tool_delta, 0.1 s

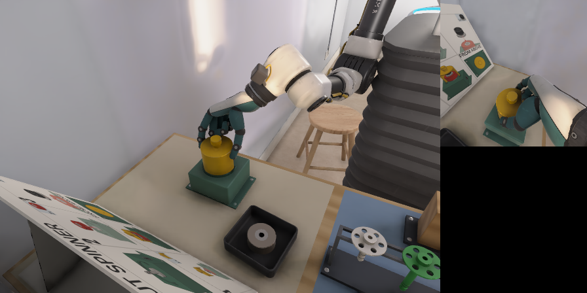R -32 368 467, -25 88 -40, -89 -4 46, 44, tips 20 8 124, 14 89 125, 6 45 63, -11 43 56, -22 42 51. Base. Camera 486, -5 61 79, 100 8 0

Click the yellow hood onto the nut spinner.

R496501500505504503485t503531495i504468496r500500500l500500500 B500500500
